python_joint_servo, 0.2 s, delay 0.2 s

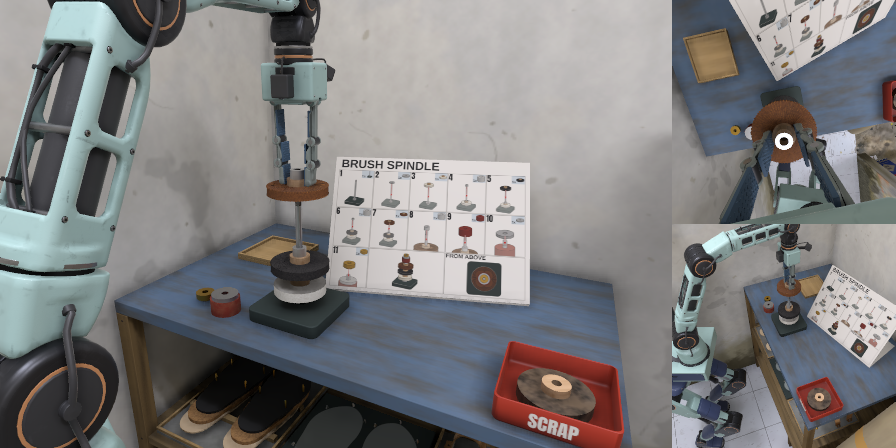R joints -20 18 9 70 -3 92 3, 475 218 280, 1 0 -100, 43 -90 1, 37. Torso joints 238. Base. Camera 22 -424 443, 61 72 -31, 76 -65 0
arm.servo_j([-0.348, 0.322, 0.156, 1.219, -0.055, 1.599, 0.044])
arm.gripper.move(0.037)
torso.move(0.238)
base.move(0.000, 0.000, 0.000)

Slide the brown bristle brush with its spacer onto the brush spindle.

arm.servo_j([-0.346, 0.319, 0.156, 1.250, -0.055, 1.571, 0.044])
arm.gripper.move(0.032)
